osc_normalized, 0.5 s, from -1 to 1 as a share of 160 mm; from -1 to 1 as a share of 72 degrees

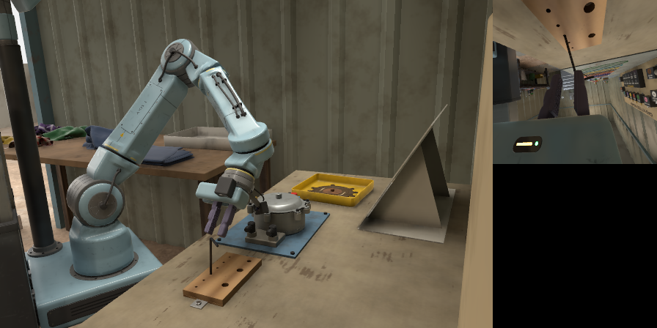R 220 -351 98, -58 -28 -76, 43 -90 0, 20. Base. Camera -103 -985 405, 51 83 -24, 85 -53 -4

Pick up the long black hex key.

[-0.021, -0.044, 0.141, 0.296, -0.116, 0.529, 0.44, 0.000, 0.000, 0.000]
